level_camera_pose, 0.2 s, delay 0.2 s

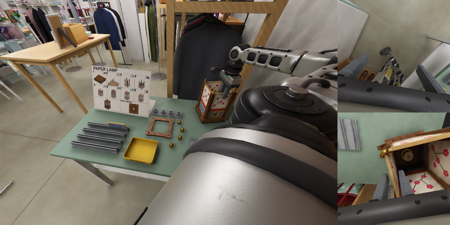R 292 361 498, 0 100 0, -12 0 99, 24. L -410 243 -259, 0 100 0, -20 0 98, 110. Base. Head -50 45. Camera 575, 0 71 71, 100 0 0
R573590375500600500488500599024 L397561185500600500480500598110 B500500500 E500500

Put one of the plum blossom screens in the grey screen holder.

R573590375500600500487500599000 E501500
